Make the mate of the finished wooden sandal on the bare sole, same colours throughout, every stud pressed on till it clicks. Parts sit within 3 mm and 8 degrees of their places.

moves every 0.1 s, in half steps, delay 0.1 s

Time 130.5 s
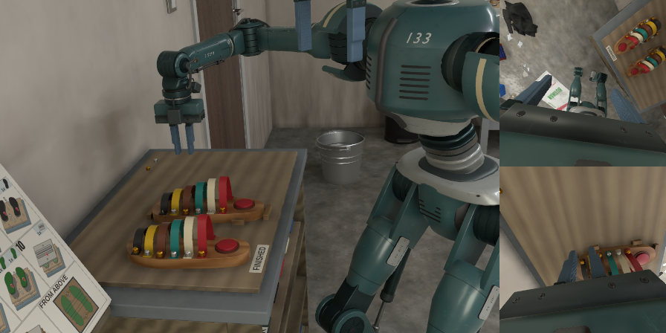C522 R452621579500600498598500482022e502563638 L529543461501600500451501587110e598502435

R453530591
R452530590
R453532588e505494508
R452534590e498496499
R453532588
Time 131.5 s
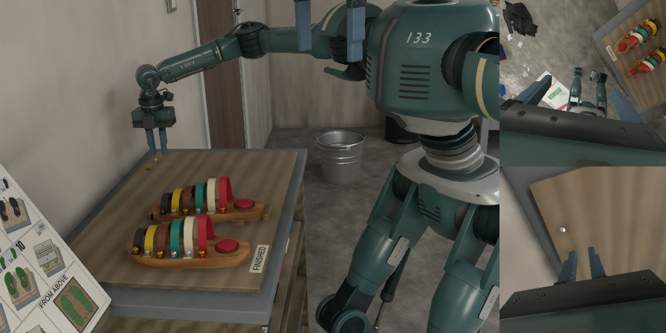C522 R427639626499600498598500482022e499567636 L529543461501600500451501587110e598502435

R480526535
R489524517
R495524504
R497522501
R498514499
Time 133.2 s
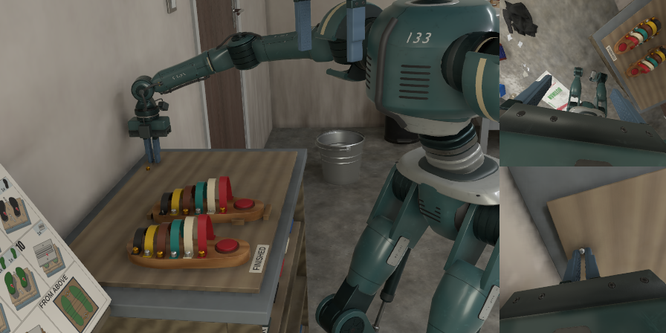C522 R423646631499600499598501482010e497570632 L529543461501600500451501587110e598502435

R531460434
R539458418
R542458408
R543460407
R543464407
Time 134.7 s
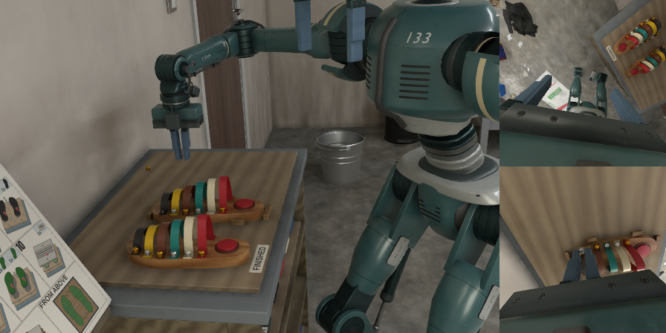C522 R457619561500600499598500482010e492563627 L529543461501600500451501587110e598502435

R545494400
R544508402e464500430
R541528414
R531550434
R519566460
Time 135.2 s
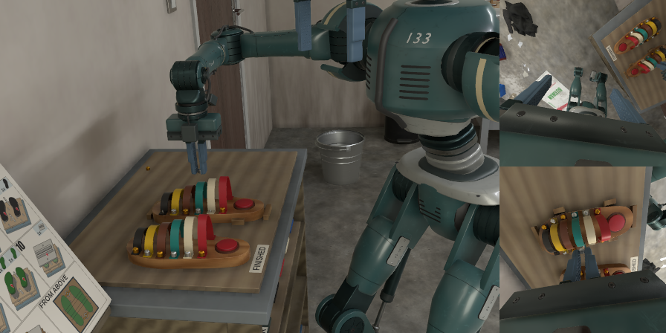C522 R468620538500600499598500482010e485564613 L529543461501600500451501587110e598502435

R510572480
R506562494
R503544499
R502524501
hold
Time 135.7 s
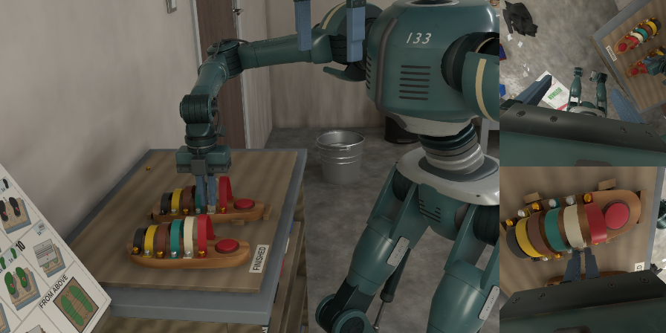C522 R471636532501600499598499482010e484571607 L529543461501600500451501587110e598502435

hold
hold
R498504499
R498508499
R500508500
R500506500
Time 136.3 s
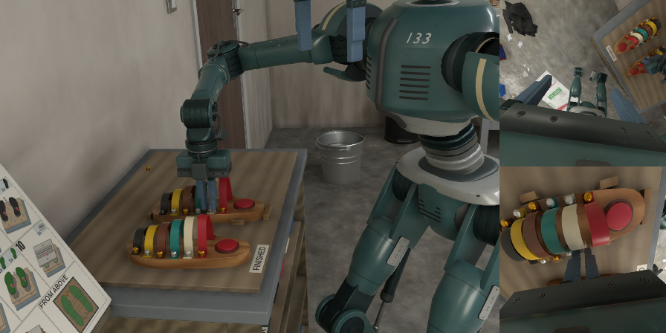C522 R471638532500600498598499482010e484572607 L529543461501600500451501587110e598502435

R500508500
R500510500
R500516500
R500520500
R500520500
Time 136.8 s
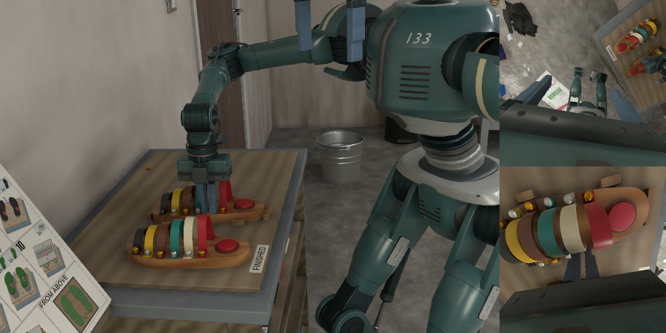C522 R471640532500600498598499482010e484572607 L529543461501600500451501587110e598502435

hold
hold
R500512500
R498506499
R498504499
R498502499500500500510
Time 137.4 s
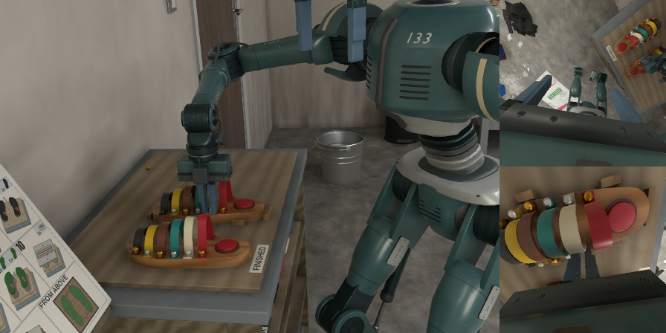C522 R471640532501600499598499482010e484573607 L529543461501600500451501587110e598502435

R498502499500500500504
hold
hold
R500496500
R500478500
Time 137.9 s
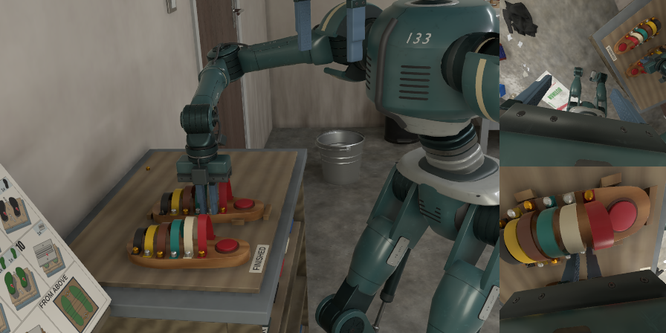C522 R471640532501600499598499482014e484573606 L529543461501600500451501587110e598502435

R497454501
R494426506499500502500
R489412517500500500508
R478418538500500500500
R467438559
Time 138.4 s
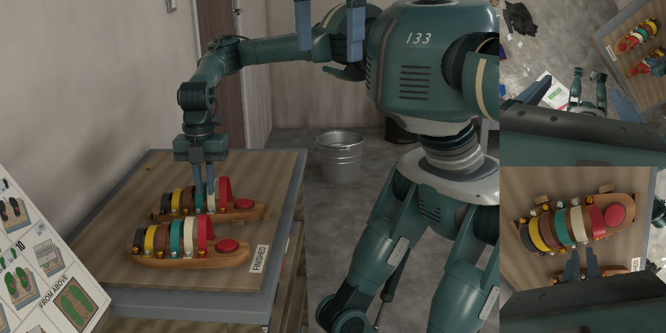C522 R470626534500600498598500482018e484567609 L529543461501600500451501587110e598502435

R454464580
R447486590e527484558
R443504596
R446514596
R445522597
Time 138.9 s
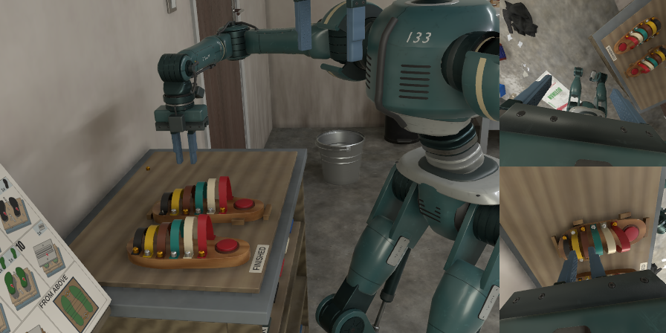C522 R456618557500600498598500482022e492563626 L529543461501600500451501587110e598502435

R445526597
R447528594
R448530592
R446532591
R446534591
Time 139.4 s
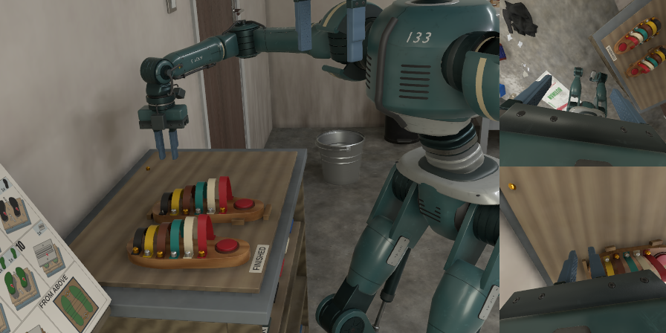C522 R443624580500600498598500482022e497564633 L529543461501600500451501587110e598502435

R447536590
R448538592
R447540590
R450540585
R456538572
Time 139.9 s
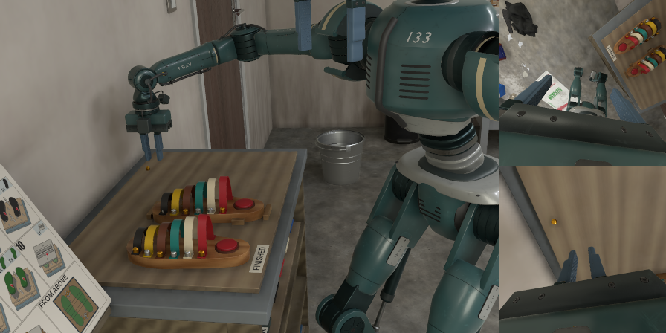C522 R427635606499600498598500482022e497567632 L529543461501600500451501587110e598502435

R465534558
R477530535
R488528516
R495526504
R497524501
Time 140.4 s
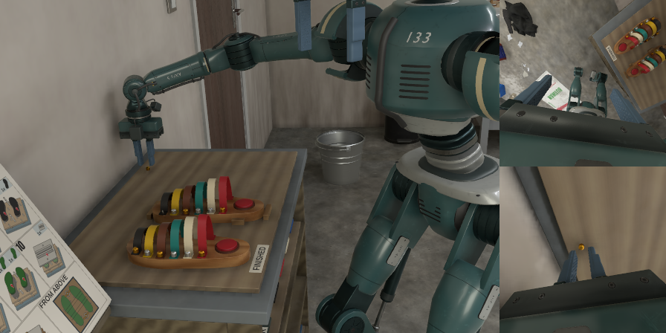C522 R420643617499600498598501482022e494571627 L529543461501600500451501587110e598502435

R500516500
R501506498
hold
hold
R500500500500500500478
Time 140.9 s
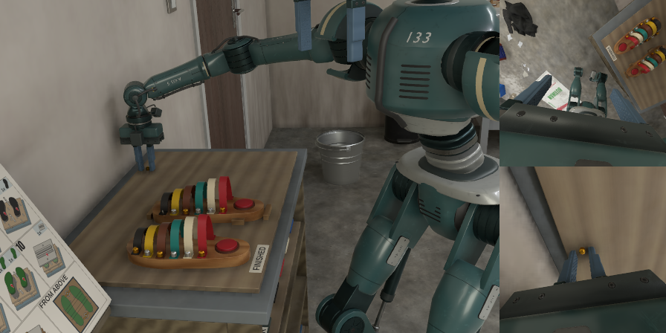C522 R420647617499600499598501482022e493572626 L529543461501600500451501587110e598502435

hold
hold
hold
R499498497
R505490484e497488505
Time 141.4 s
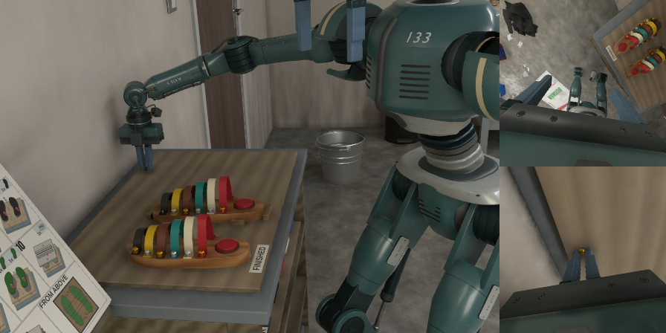C522 R420647617499600499598501482010e493572626 L529543461501600500451501587110e598502435

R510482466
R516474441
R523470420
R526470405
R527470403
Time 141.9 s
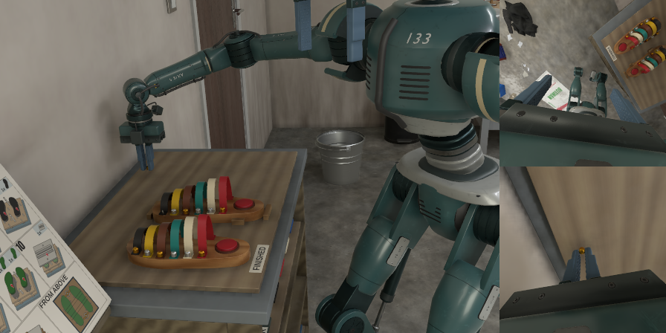C522 R424640603499600499598501482011e494568629 L529543461501600500451501587110e598502435

R526472400
R528474397
R528476397
R527476399
R527478399
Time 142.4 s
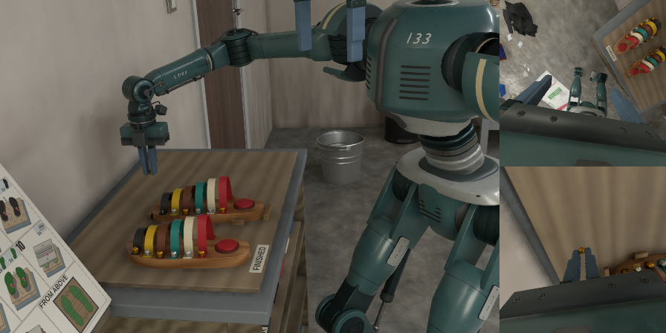C522 R431634579499600499598501482010e491567625 L529543461501600500451501587110e598502435

R528480397e474490452
R528482397e474490448
R527484399e476498444
R528494401
R525504409
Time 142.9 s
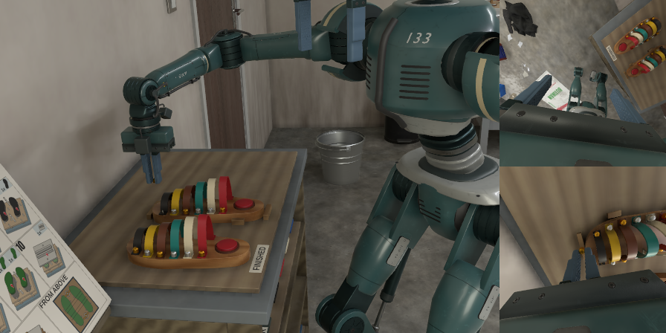C522 R439629551499600499598500482010e485566612 L529543461501600500451501587110e598502435

R519520429
R513534454
R507538478
R503532492
R501518498
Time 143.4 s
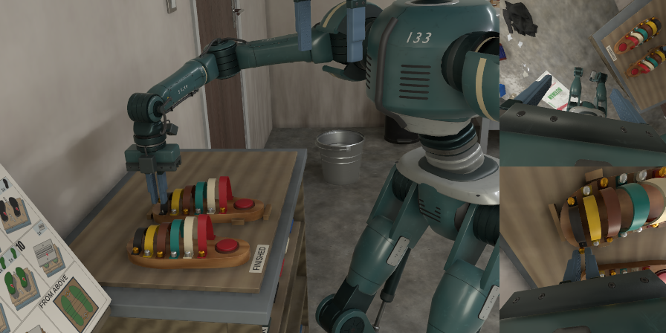C522 R443635535500600499598500482010e482570601 L529543461501600500451501587110e598502435

R500506500
hold
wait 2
R500504500
R500508500
R500510500
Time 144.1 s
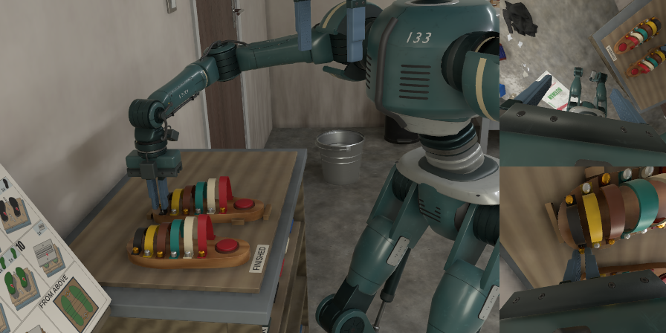C522 R444637535500600498598500482010e482571600 L529543461501600500451501587110e598502435

R500508500
R500508500
R500508500
R500512500
R500514500
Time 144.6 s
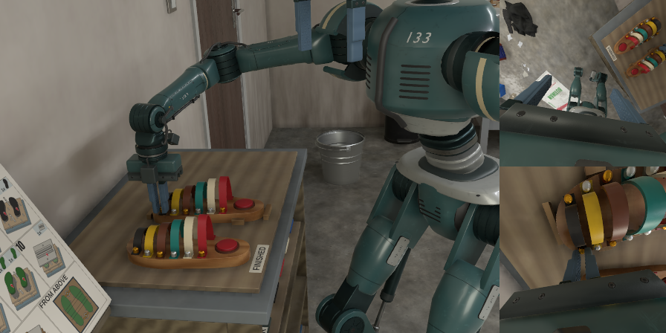C522 R444639535500600498598500482010e482572600 L529543461501600500451501587110e598502435

R499516502
R499522502
hold
hold
hold
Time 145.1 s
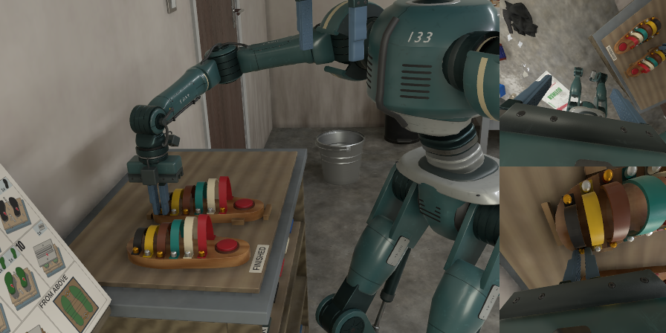C522 R444640535500600499598500482010e482572600 L529543461501600500451501587110e598502435

R500514500
R498506499
R498504499
R498502499500500500510
R498502499500500500504
R500498500
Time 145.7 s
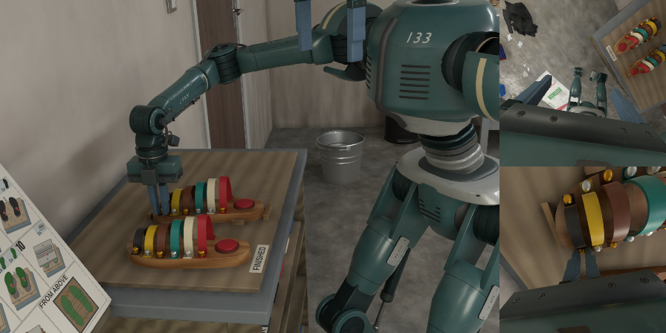C522 R444640535500600499598500482015e482572600 L529543461501600500451501587110e598502435

R500480500
R500458500
R500430500
R503412499
R508406498
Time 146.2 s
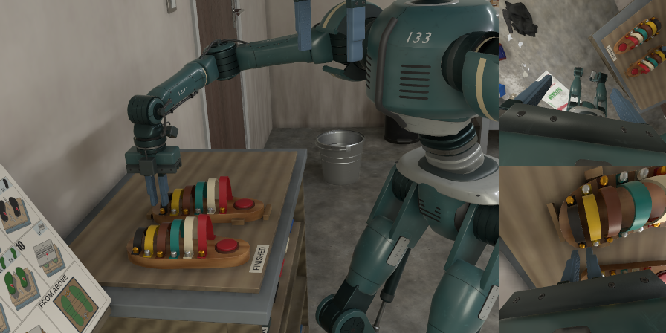C522 R444629535500600499598500482014e482567601 L529543461501600500451501587110e598502435

R518418497500500500540
R532434494500500500540
R541448491500500500540
R538466493500500500533
R527480496
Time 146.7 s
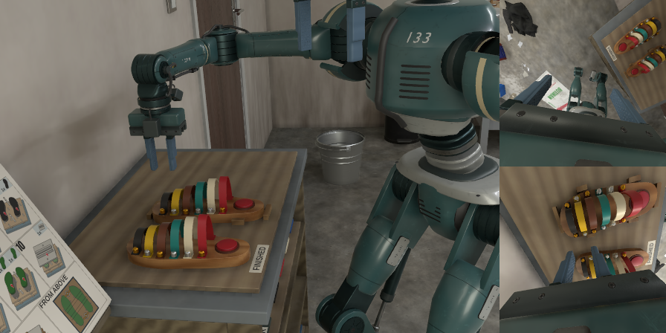C522 R450612534499600499598500482036e482561604 L529543461501600500451501587110e598502435

R513492499
hold
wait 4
R500502500
hold
hold
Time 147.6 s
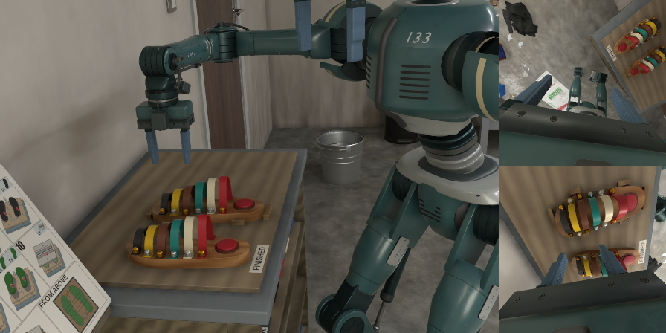C522 R454609534500600499598500482060e482560604 L529543461501600500451501587110e598502435

hold
hold
hold
hold
hold
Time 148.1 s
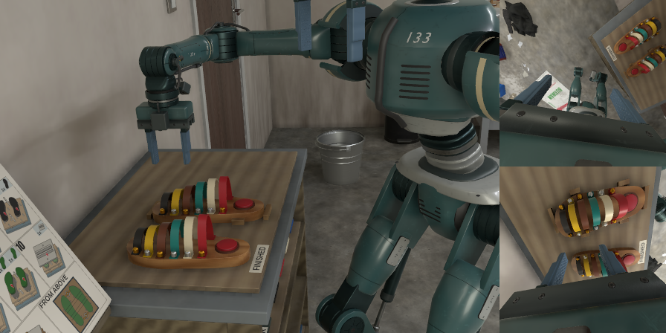C522 R454609534500600499598500482060e482560604 L529543461501600500451501587110e598502435

hold
hold
hold
hold
hold
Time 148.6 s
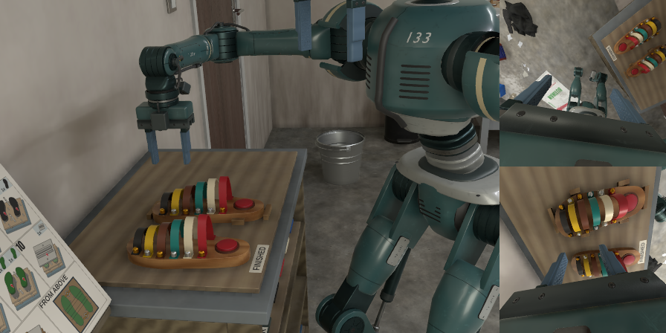C522 R454609534500600499598500482060e482560604 L529543461501600500451501587110e598502435

done
